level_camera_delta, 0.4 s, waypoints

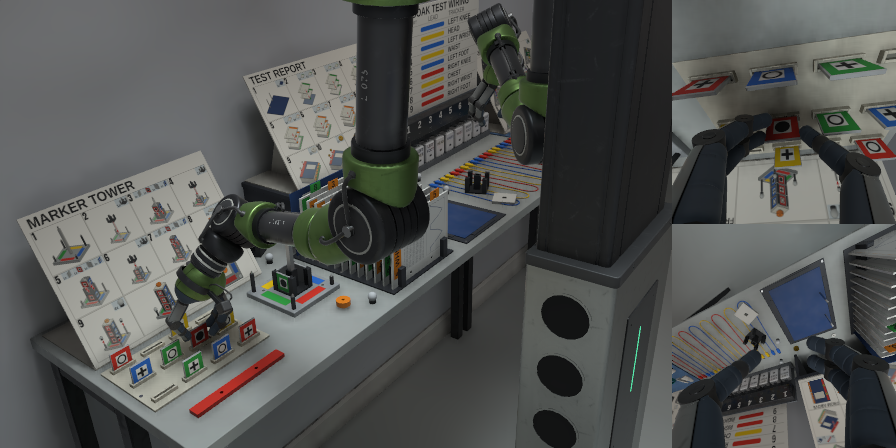R 327 451 1494, -15 95 27, -86 0 -50, 49, tips 0 -34 145, 12 33 146, -12 33 146. L -295 679 1025, -20 96 19, -80 -5 -60, 32, tips 0 25 145, 12 -21 146, -12 -26 147. Base. Camera 715, -3 43 90, 100 6 0

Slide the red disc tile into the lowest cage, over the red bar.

R500500500500500500499t500500500i500500500m500500500 L510450500500500500483t500492498i500502499m500509498 B500501500
